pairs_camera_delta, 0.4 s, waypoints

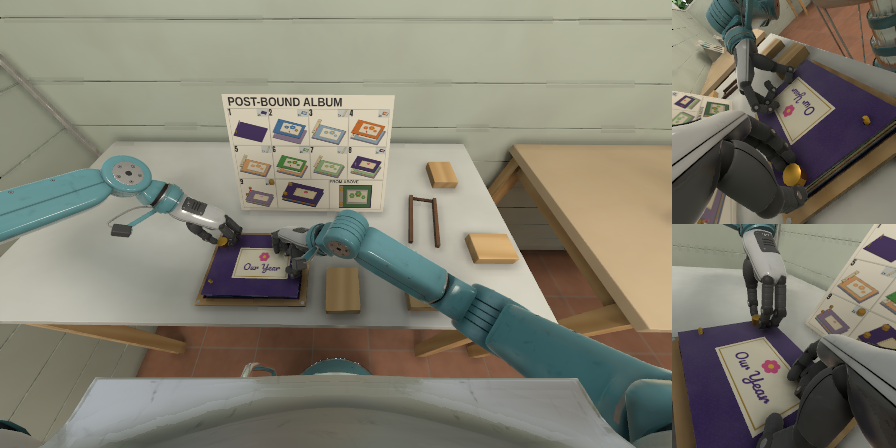R -132 94 545, -41 74 53, -58 -67 48, 29, tips 16 17 107, 16 77 107, 7 44 74. L -284 41 562, -1 59 81, -100 1 -2, 28, tips 16 -25 124, 24 -68 125, 7 -69 125. Base. Head 0 54. Camera 1363, 0 -58 -81

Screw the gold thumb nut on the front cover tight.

R: position x=+0 y=+1 z=+1 rotation rx=+0.1 ry=+0.1 rz=+0.0 grip=+1 thumb thumb_x=-1 thumb_y=-1 thumb_z=+0 index index_x=+0 index_y=+0 index_z=+0 middle middle_x=+0 middle_y=+0 middle_z=+0 | L: position x=+0 y=+1 z=-1 rotation rx=+0.5 ry=-22.4 rz=-31.6 grip=+1 thumb thumb_x=+0 thumb_y=+0 thumb_z=+1 index index_x=+0 index_y=-1 index_z=+1 middle middle_x=+0 middle_y=+0 middle_z=+0 | base forward=+0 left=+0 turn_left=+0.0
